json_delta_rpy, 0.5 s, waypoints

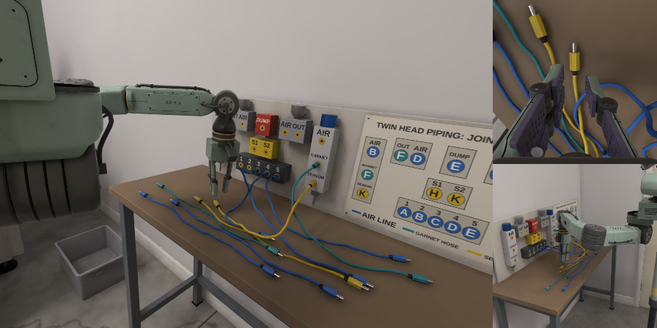R 637 103 73, 3 6 -100, 89 -45 0, 24. Base. Camera 166 -353 353, 76 58 -29, 63 -77 8

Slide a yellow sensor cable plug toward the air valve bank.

{"arm": {"position": {"x": 2.3, "y": -0.9, "z": -54.9}, "rotation": {"roll": -0.2, "pitch": 0.0, "yaw": 2.2}}, "base": {"forward": 0.1, "left": 0.0, "turn_left": 0.0}}
